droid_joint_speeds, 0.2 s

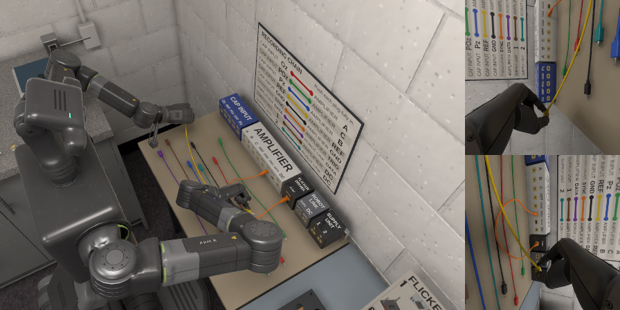R joints 79 17 -116 118 16 -104 67, 418 -85 112, 38 -60 -70, 88 47 7, 0, tips 12 36 125, 20 55 127, 6 44 64, -10 41 57, -21 41 52. L joints 50 77 -86 125 -5 -55 41, 428 374 111, 43 56 -70, -83 55 -7, 0, tips 13 -36 124, 16 -56 126, 6 -44 64, -9 -41 57, -21 -41 52. Torso joints 354. Base. Camera 80 -592 1209, 30 52 -80, 87 -49 0

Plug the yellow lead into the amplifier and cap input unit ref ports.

[0.16, -0.11, -0.06, 0.00, -0.11, 0.54, -0.30, 1.00, -0.002, -0.037, 0.015, -0.007, 0.034, 0.016, 0.000, 0.005, -0.002, 0.000, 0.003, -0.006, 0.000, 0.000, 0.000, 0.05, 0.28, -0.02, -0.08, -0.05, 0.92, -0.26, 1.00, 0.000, 0.000, 0.000, 0.000, 0.000, 0.000, 0.000, -0.005, -0.002, 0.000, 0.000, 0.000, 0.000, 0.000, 0.000, -0.004, 0.000, 0.000, 0.00]
